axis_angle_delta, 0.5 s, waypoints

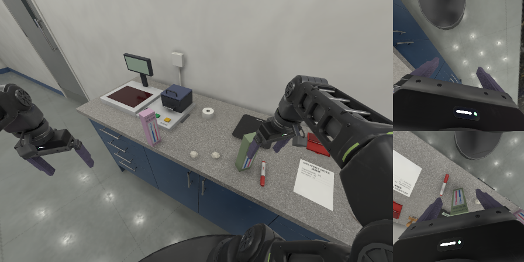R 326 -349 225, 12 1 -99, -1 100 1, 98. L 444 311 218, 0 0 -100, 0 100 0, 110. Camera 51 -21 669, 69 -19 -70, -26 -96 0

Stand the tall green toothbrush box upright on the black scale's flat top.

right position: 4.5 -1.2 1.9; rotation: 0.01 -1.00 0.09 23.2
left position: 0.0 0.0 0.0; rotation: 0.10 -0.98 0.16 0.1
